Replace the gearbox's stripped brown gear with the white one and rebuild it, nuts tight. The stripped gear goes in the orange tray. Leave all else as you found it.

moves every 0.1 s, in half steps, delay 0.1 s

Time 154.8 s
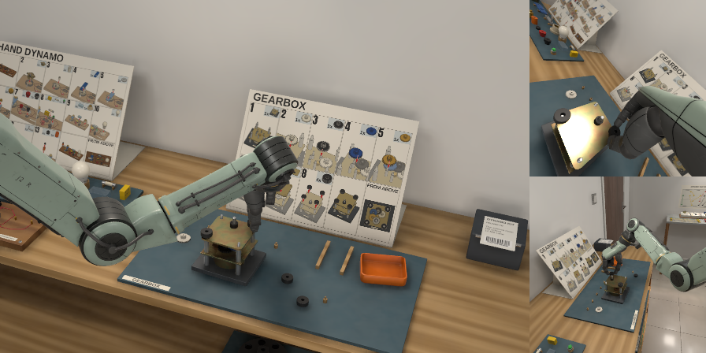C532 R507743591499600501489498599009t520537648i521577650m508554576r486551568e440706526

R498500499500536500500t500499500
R497500498500566500500i500501500
R497498501500574500500t500499500i500502500
R499498502500574500500
R500500500499572497500t500499500
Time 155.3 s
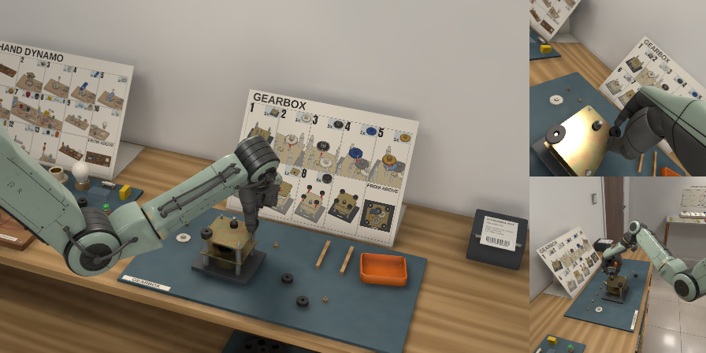C532 R507743591499600501523499597012t519535648i521580650m508554576r486551568e433711524

R500500500499572497500t500498500m500499502r500499502
R497498501499572497500t500498500m500499506r500498506
R497494501499570497500t500498500m500500507r500499506
R499494502498570499500t500498500m500501506r500499507
R501496503498570499500m500500503r500499506
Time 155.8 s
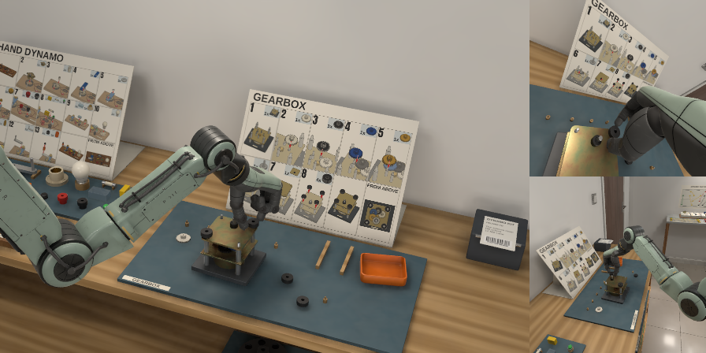C532 R506742591501600501580499560015t519533648i521581650m508553582r487550573e420718524

R502498501498568499500m500500503
R500498500498568499500m500500503r500500503
R499498502498572499500i499500500
R499500502498572499500m500500503r500500501
R499504502498572499500m500500503
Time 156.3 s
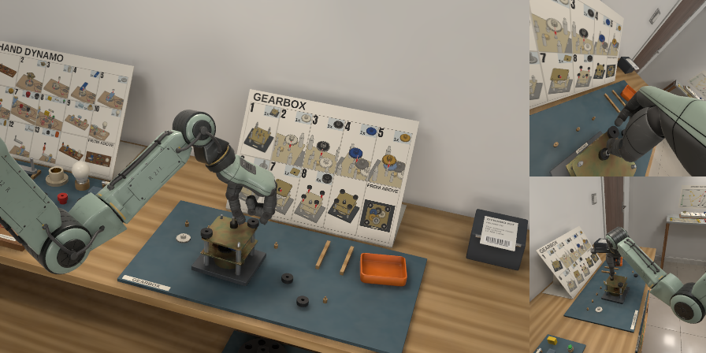C532 R506741591501600501600499497016t519532648i520581650m508553587r487549580e417716531

R499506502497572501500t500503500i500497500
R501504503497572501500t500504500i500495500
R501502503497572501500
R500502500497572501500t500503500i500501500
R499500502497534501500t500501500i500497499
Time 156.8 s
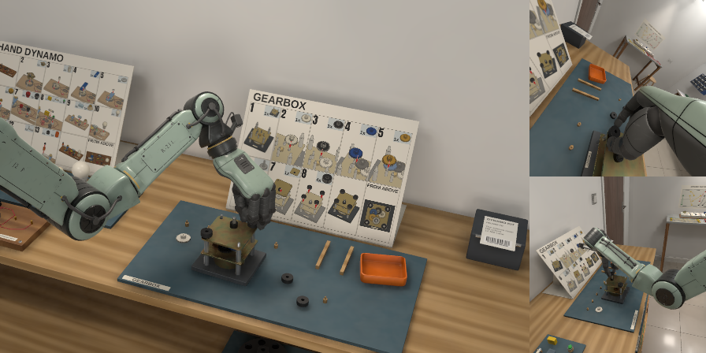C532 R507743592501600499575499433011t519535648i520578650m508553589r487549580e423708545

R499498502499474502500t501506499i501491498m500500497r500500497
R499498497500438500500t501512497i502485496m500499496r500500496
R498498496500426500500t501512497i502485496
R497498498500426500500t500514496i502485496m500500496r500500497
R498498499500428500500m500500496r500500497
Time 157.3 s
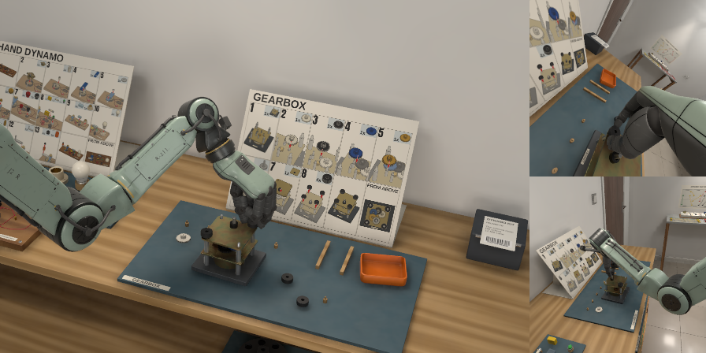C532 R507743592501600499593499463008t521537648i521577650m508552586r487549576e421711541

R498498499502428501500m500500496r500500497
R499498497503426499500m500500496r500501497
R499498497503426499500m500500496r500501497
R499498497502430501500
R499500497502430501500i503484495m500501497r500501497
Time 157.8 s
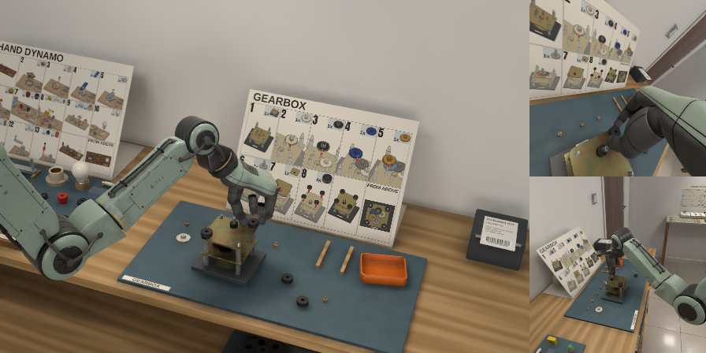C532 R507743592501600500595499531008t520538648i521577650m508553579r487550571e416718528

R501498498502430501500
R501498498502430501500
R501498498502428501500m500501499r500501498
R501500498502428501500
R501498498502428501500
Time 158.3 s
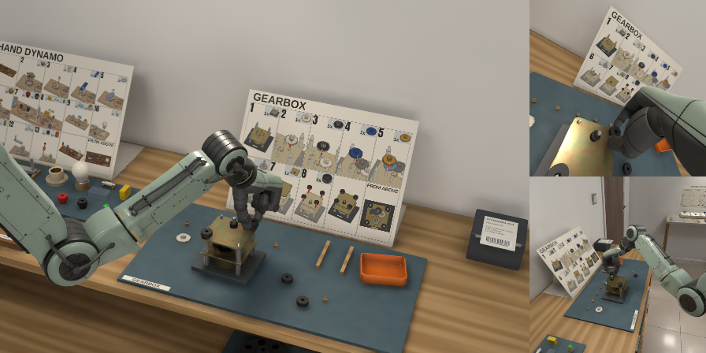C532 R507743591501600501555499584009t520537648i521576650m508554576r487551567e423717523

R501498498502426501500
R501500498501426503500
R501498498501426503500t500507498i501492498
R502498501500426500500t500501500i500499500
R502498501500442500500t500499500i500501500
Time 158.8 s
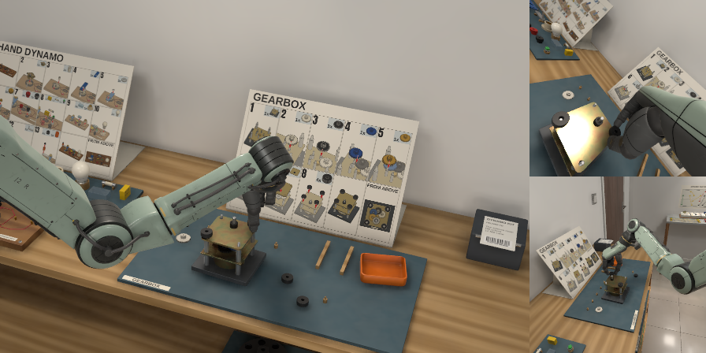C532 R507743591500600501488499599010t520537648i521577650m508554576r487551567e438708526

R500498500501472503500
R498498499501492503500t499500500i500501500
Rt500499500
Rt500498500i500503500
Ri500502500
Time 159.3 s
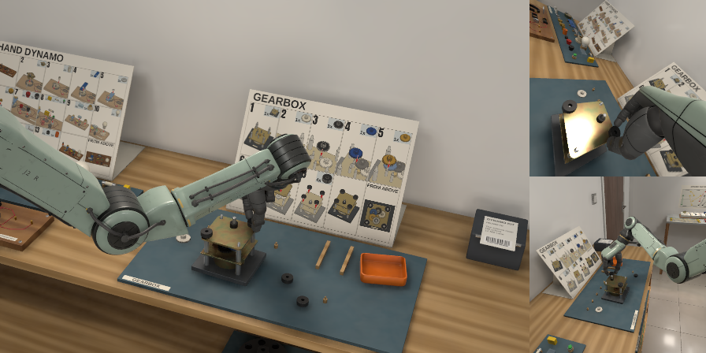C532 R507742591499600502468498595013t520534649i521579650m508554576r487551567e445702528

Rt500498500m500499503r500499503
R500502500500514500500m500498508r500498506
R498502499498542499500t500499500i499500500m500498509r500499507
R498500499499564497500t500499500m500499508r500499507
R497498501501572498500m499500505r500499506
R497498501500572500500r500499505
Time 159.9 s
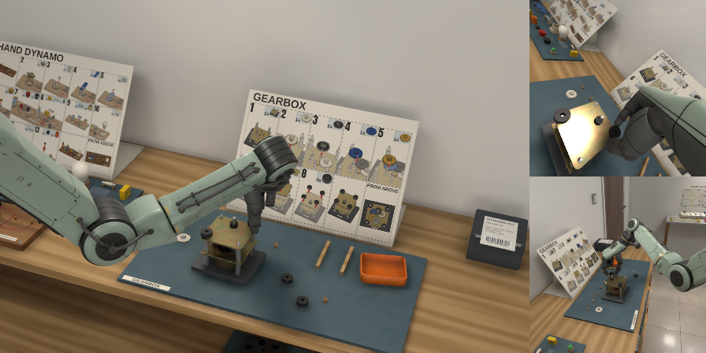C532 R507743591500600501497499600015t520532648i520581650m508552586r487550575e438708526

R497500501500572500500m500501502
R500500500499572497500
R499498502499572497500
R497496501499572497500m500500501
R497496501499570497500
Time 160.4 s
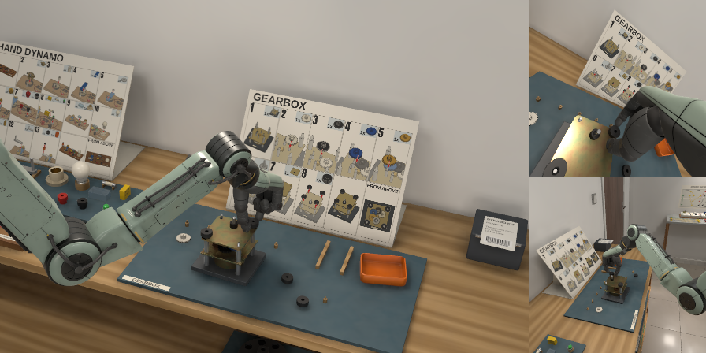C532 R507742591500600501562499579016t520532648i520581650m508553589r487549580e422717523

R499496502498568499500
R501496503498568499500
R501498503498570499500
R499500502498570499500
R499500502498572499500
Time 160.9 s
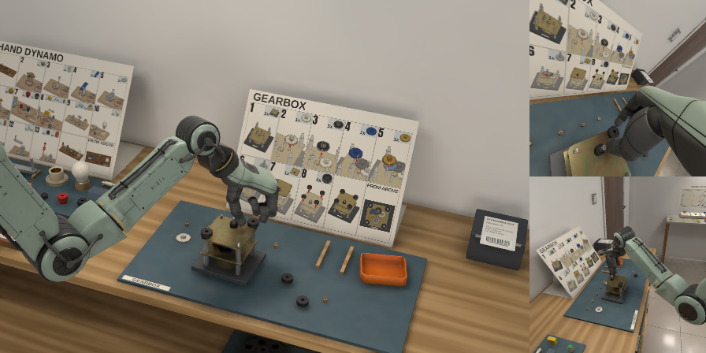C532 R507741591501600500597499523015t520532648i520581650m508552589r487549580e416718528

R499502502498572499500
R498504503497572501500t500502500i501496500
R500506504497572501500t500504500i501494500
R501504503497572501500t500504500
R499502502499572502500t500501500i500498499
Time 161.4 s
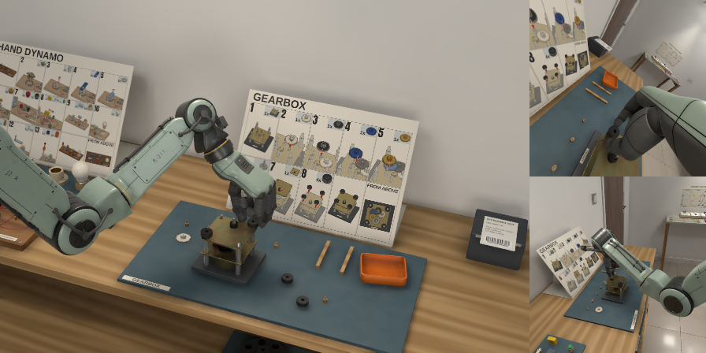C532 R506742592502600499589498455012t520534648i521578651m508552590r487549580e421711541

R499500502500554500500t500503499i500494498m500500499r500500499
R497500501497498501500t501508498i501488497m500500496r500500497
R498498499499448502500t501513496i502484495r500500496
R497498498500428500500m500500496
R497498498500424500500t501513496i503484495m500500496r500500497
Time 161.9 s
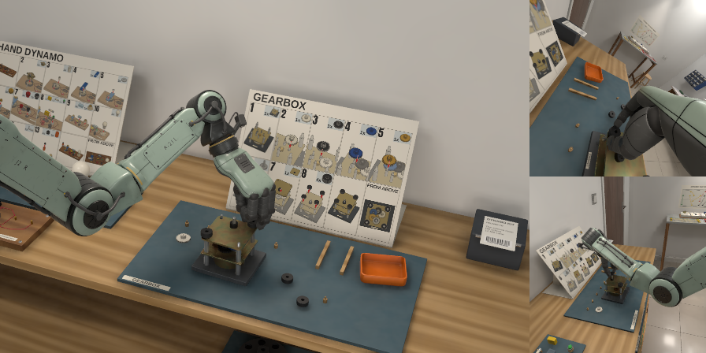C532 R507743592501600498580498439009t520536648i521576650m508553586r487549577e423708545

R498498499500426500500t500512497m500500496r500500497
R498498499502426501500m500500496r500500497
R498498499502426501500m500500496r500501497
R498498499501426498500
R498498499501428498500m500500497r500501497
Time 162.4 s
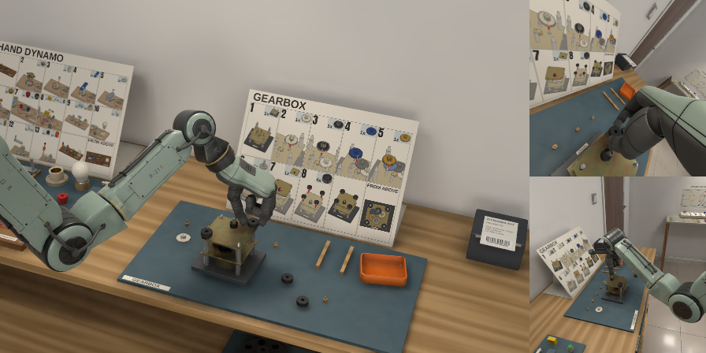C532 R507743591501600499600499505008t520537648i521576650m508553580r487549572e417716531

R498498499502428501500
R498498499502428501500m500501497r500501497
R499498497502430501500
R499498497502428501500
R498498499502426501500
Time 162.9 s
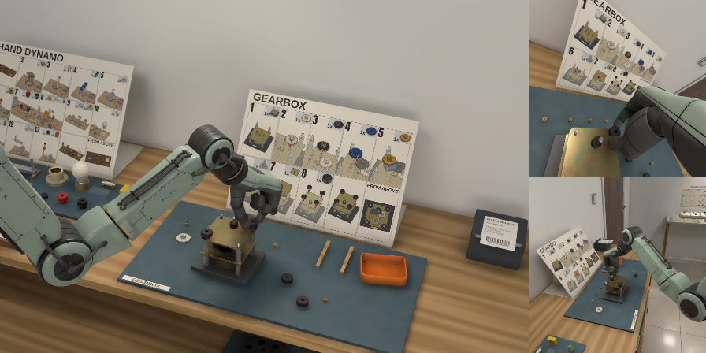C532 R507743591501600500575499566009t520537648i521576650m508554576r487551568e420718524

R499498497502426501500
R499500497502426501500
R501498498502426501500
R501498498502426501500t501509498i501488497r500501500
R501500498500426500500t500503499i500496499
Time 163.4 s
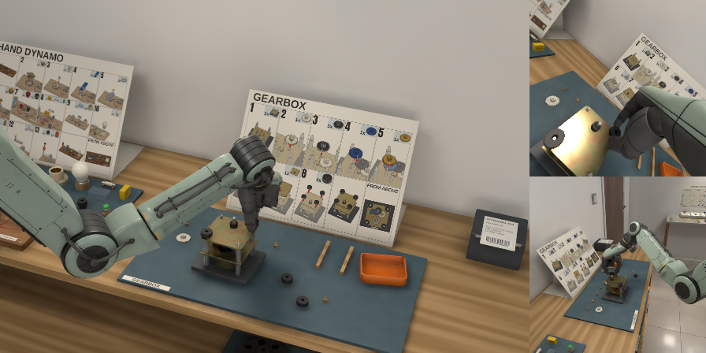C532 R507743592500600501515499599009t519537648i521576650m508554575r487551568e433711524

R500498500500438500500t500500499i500501500r500499500
R500498500502490501500t500499500r500499500
R501500498500544500500i501501500
R497500498500568500500t500499500i500501500
R496498500500572500500t500498500i500502500
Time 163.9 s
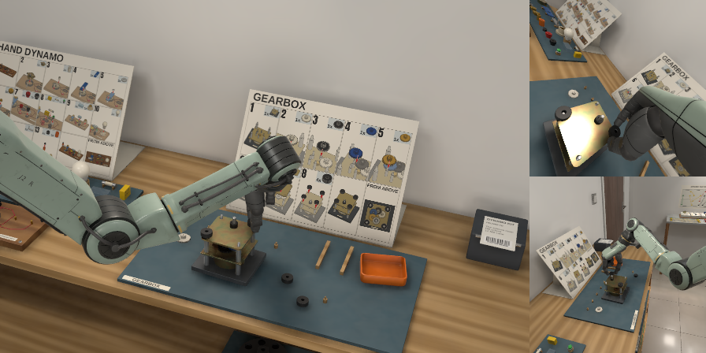C532 R507743591500600501491499600012t519535648i521578650m508554575r487551568e439707526

R498498499500572500500
R502500501501572498500
R499500502499572497500
R497498501498572499500m500499503r500499502
R497496501498570499500t500499501i499500500m500499507r500499506
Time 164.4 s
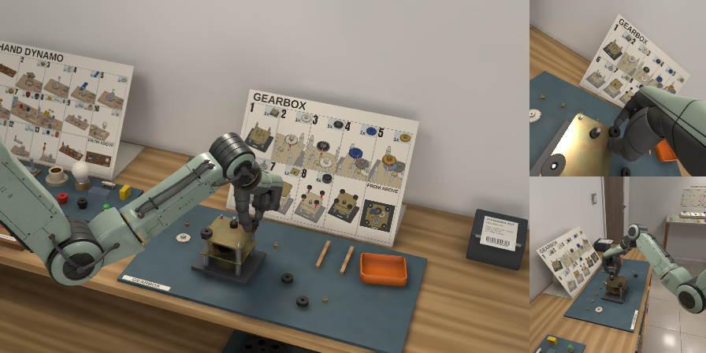C532 R507743591500600501557499582014t519533648i521580650m508554575r487551568e423716523

R499494502499570497500t500498501m500500507r500499506
R499496502499568497500m500500507r500499507
R499498502498568499500m499500506r500499505
R499500502498570499500m499499504r500500504
R501500503498572499500m500500503
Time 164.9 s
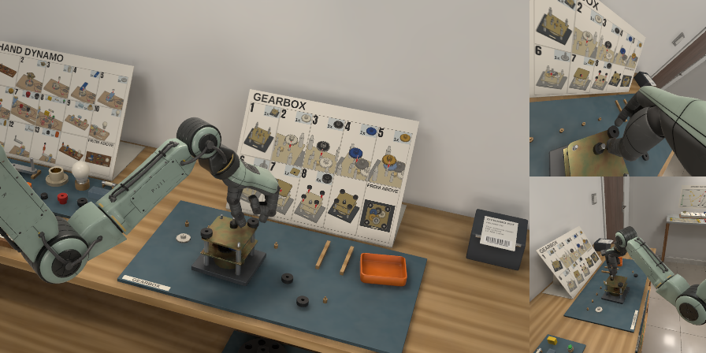C532 R506741591502600501596498528016t519532649i520581650m508553586r487548577e416718528

R499502502499572502500m500500502r500500502
R499504502499572502500t500502500i500498500m500500502
R501506503497572501500t501506500i501495500
R501504503497572501500t501504499i501496499
R499502502497572501500t500501500i500498500
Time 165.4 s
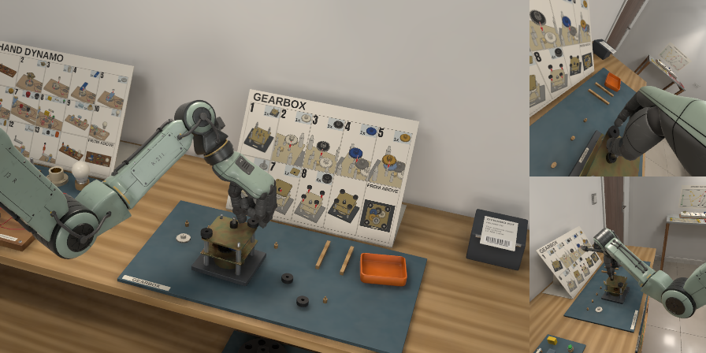C532 R507742591502600500592498460012t519534649i521579650m508552589r487548580e420712540

R499502502497568501500t500504499i500495499
R499500502499522502500t501510498i501490498m500500497r500500497
R498498499499464502500t502515496i502484496m500500496r500500496
R497498498499434502500t502514496i502484495m500500496
R497500498500426500500t501515496m500500496r500500497
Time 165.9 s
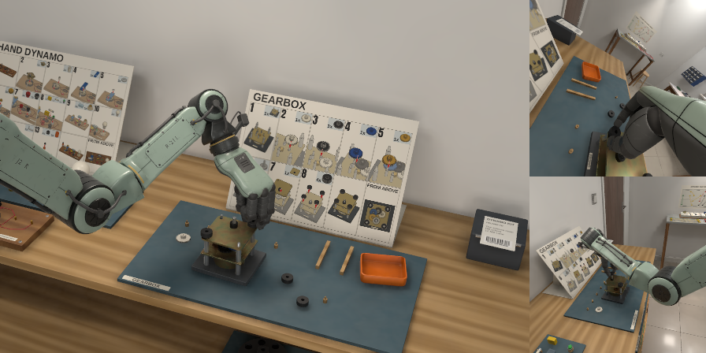C532 R507743592501600499577498436008t520536648i521576650m508552587r487549577e424707546

R498500499500426500500m500500496r500500497
R498500499500426500500t499514496i503484495m500500496r500500497
R498500499502426501500m500500496r500501497
R499500497502428501500m500500496r500501497
R499500497502428501500
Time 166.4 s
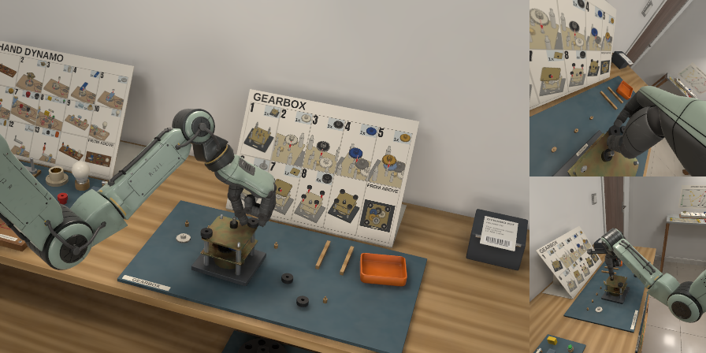C532 R507743591501600499600499500008t521537648i521576650m508552580r487549572e417716532

R498500499502428501500m500501497r500501497
R498500499502430501500
R499500497502430501500
R501500498502428501500m500501499r500502499
R500500500502428501500
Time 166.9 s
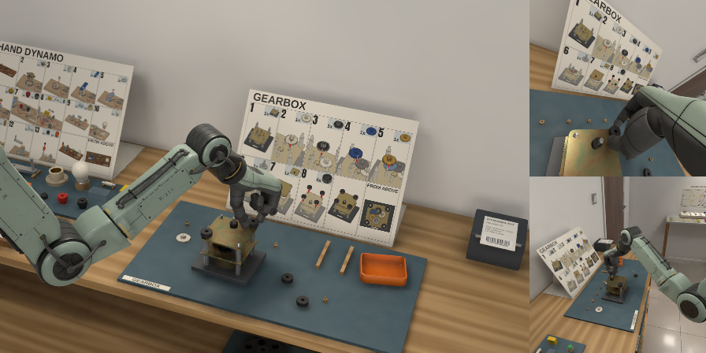C532 R507743591501600500578499562008t520537648i521577650m508553576r487550568e419718524

R500500500502428501500
R501500498502426501500
R501500498502426501500
R501500498499428502500
R500500500499428502500t500506498i501493498
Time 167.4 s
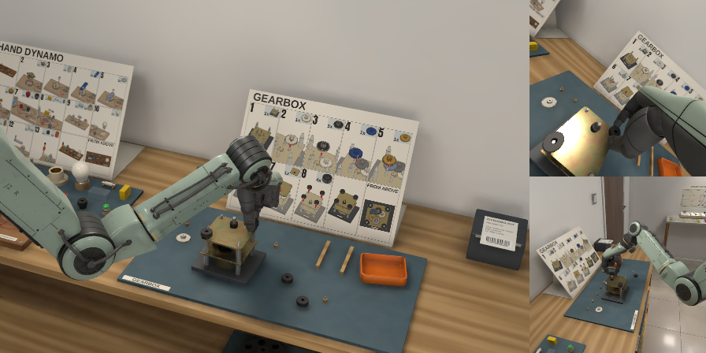C532 R507743591501600502519498598009t520537648i521576650m508554575r487552568e432712524

R500500500501428503500t500499500i500499500
R501498498501448503500i500501500
R501498498500478500500i500501500
Rt500499500
Rt500498500i500501500
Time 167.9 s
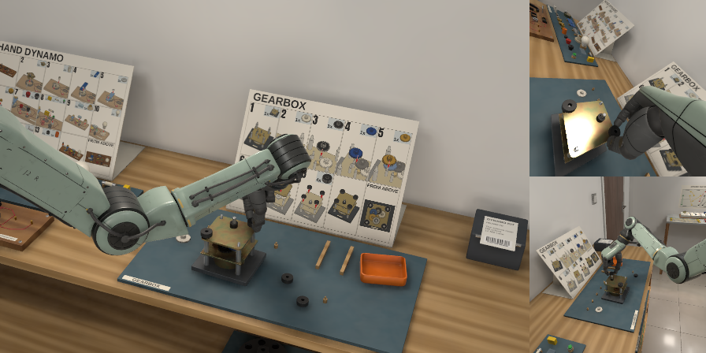C532 R507742591499600502468498595011t520536648i521579650m508554575r487552568e445702528

Rt500497500i500503500
hold
R500500500500520500500t500498500i500501500m500499502r500499502
R499500502500550500500i499500500m500499507r500498506
R497500501500566500500t500499500r500499506
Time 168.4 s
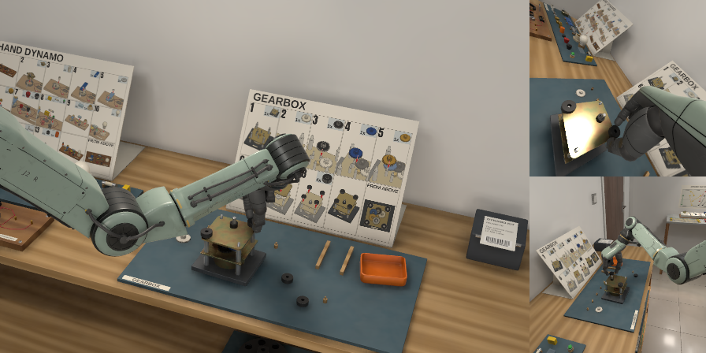C532 R507742591499600501474499597016t520533648i521581650m508554576r487552568e443703528

R496498500500572500500m500500507r500499507
R497500501501572498500m500501505r500499506
R499500502499572497500r500498505
R499500502498572499500m500500503
R497498501500572500500
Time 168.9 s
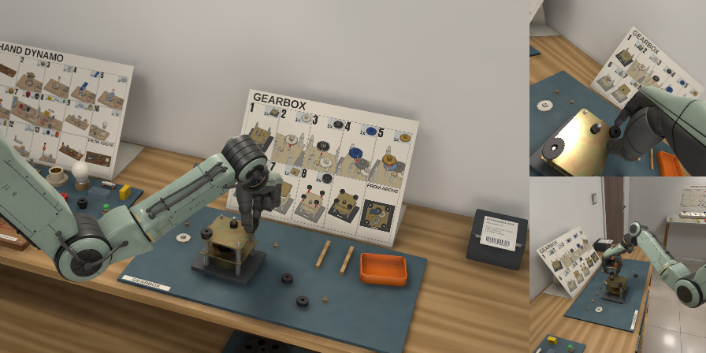C532 R507742591500600501540499591016t519532648i520582650m508554586r487549579e427714523

R497496501501572498500m500500502
R499496502499570497500m500500502
R499498502498568499500
R501498503498568499500
R499498502498570499500
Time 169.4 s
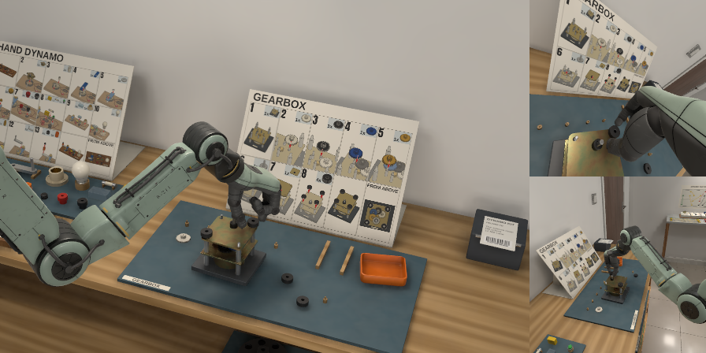C532 R506742591501600501589499545016t519532648i520581650m508553589r487548579e417718525

R499498502498570499500
R499500502497572501500
R500504504497572501500
R500504504497572501500t500502501i500495500
R499504502497572501500t500504501i501494500
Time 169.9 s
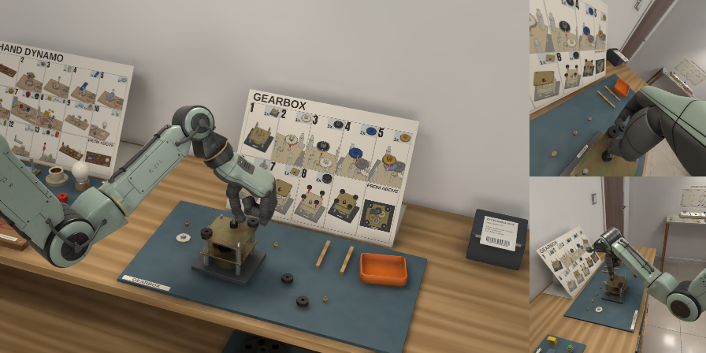C532 R506742591501600501598499479016t519532648i520581650m508553589r487548579e418714536

R499502502497572501500t500505500
R499500502497572501500t500503499i500496499m500499500
R499500502497544501500t500502499
R499500502497486501500
R498498499499442502500t501504499i501494498
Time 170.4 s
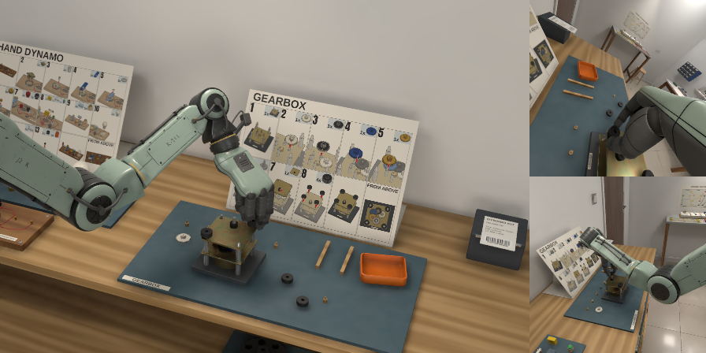C532 R507743592501600499568498427010t519536649i520578650m508552589r487548579e426704549

R497498498500428500500t501509498i502488497m500500497r500500497
R498500499500428500500t501515496i503483495m500499496r500500496
R500500500502428501500t500514496m500500496
R500498500502426501500i503483495m500500496r500500497
R498498499503426499500m500500496r500500497
